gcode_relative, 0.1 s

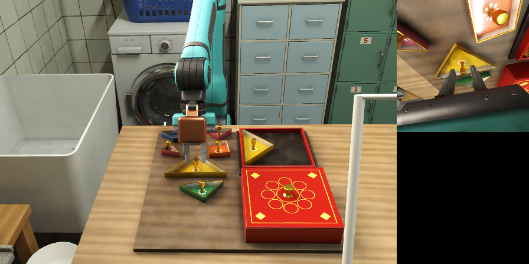R 594 37 53, 38 7 -92, -17 99 0, 33. Camera 1447 227 705, -82 -17 -54, -18 98 -3

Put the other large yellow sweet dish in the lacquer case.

G4 P0
